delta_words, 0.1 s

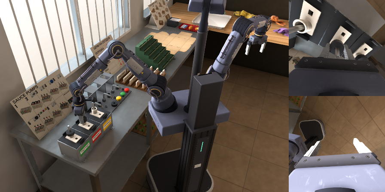R 773 855 1594, 0 100 0, 95 0 30, 110. L -372 1062 1125, 1 100 0, 0 0 -100, 45. Base. Camera 1232, 0 62 79, 100 0 0

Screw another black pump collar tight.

R right 0 L right 1 down 1 cw 11 close 12 B500500500
